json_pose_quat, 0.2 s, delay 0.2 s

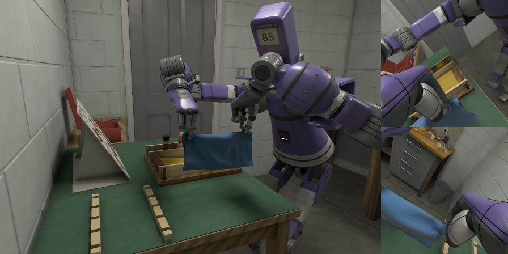R 609 25 207, 0 0 -100, 30 95 0, 0, tips 15 41 123, 17 54 124, 7 45 63, -10 43 56. L 422 80 207, 0 0 -100, 27 96 0, 0, tips 16 -40 122, 17 -54 124, 7 -45 63, -10 -43 56. Base. Camera 1016 556 395, -60 -77 -23, -79 61 1
{"right": {"position": [0.609, 0.025, 0.207], "rotation": [0.002, -0.152, -0.988, 0.001], "gripper": 0.000, "thumb": [0.015, 0.041, 0.123], "index": [0.017, 0.054, 0.124], "middle": [0.007, 0.045, 0.063], "ring": [-0.010, 0.043, 0.056]}, "left": {"position": [0.422, 0.080, 0.207], "rotation": [0.001, -0.138, -0.990, 0.000], "gripper": 0.000, "thumb": [0.016, -0.040, 0.122], "index": [0.017, -0.054, 0.124], "middle": [0.007, -0.045, 0.063], "ring": [-0.010, -0.043, 0.056]}, "base": [0.000, 0.000, 0.000]}

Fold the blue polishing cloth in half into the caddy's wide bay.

{"right": {"position": [0.590, -0.044, 0.209], "rotation": [0.001, -0.149, -0.989, 0.000], "thumb": [0.018, 0.063, 0.112], "index": [0.021, 0.032, 0.113], "ring": [-0.010, 0.042, 0.056]}, "left": {"position": [0.402, 0.012, 0.209], "rotation": [0.002, -0.143, -0.990, -0.001], "thumb": [0.018, -0.062, 0.112], "index": [0.021, -0.033, 0.113]}}
